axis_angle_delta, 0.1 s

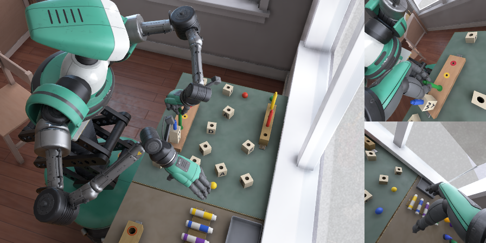R 562 -267 175, 0 0 -100, 100 0 0, 96, tips 15 -12 123, 21 106 124, 4 106 125, -13 107 122, -28 104 102. L 435 40 123, 0 0 -100, 87 -50 0, 0, tips 19 -37 123, 24 -55 126, 5 -49 123, -10 -43 56, -22 -42 51. Base. Camera 708 -805 1157, -19 60 -78, 95 31 1

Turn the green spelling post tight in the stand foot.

right position: 0.0 0.1 0.0
left position: 0.0 0.2 0.3; rotation: -0.12 -0.18 0.98 0.2; gripper: 0.0; thumb: 0.2 0.0 0.0; index: -0.1 0.0 0.0; middle: -0.1 0.0 0.0; ring: 0.0 0.0 0.0; little: 0.1 0.1 0.1
base: 0.0 0.0 0.0
